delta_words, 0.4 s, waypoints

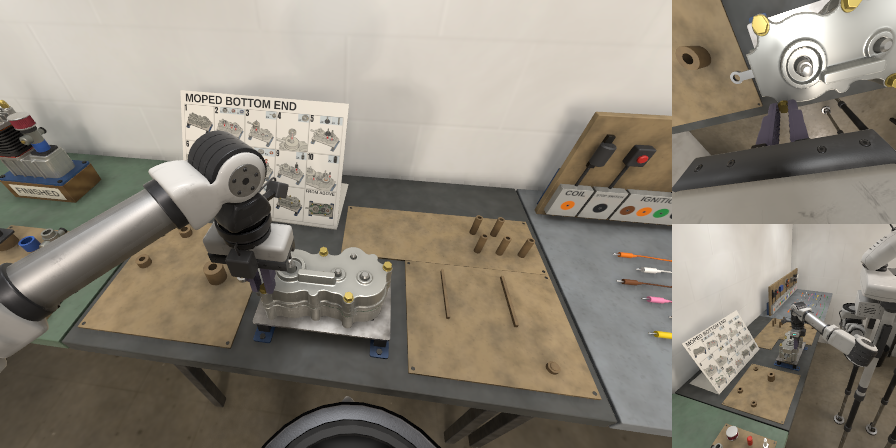R -118 419 280, 0 100 -1, 99 -1 -15, 13. Base. Camera 1388, 0 71 70, 100 0 0

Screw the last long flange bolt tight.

R up 4 open 10
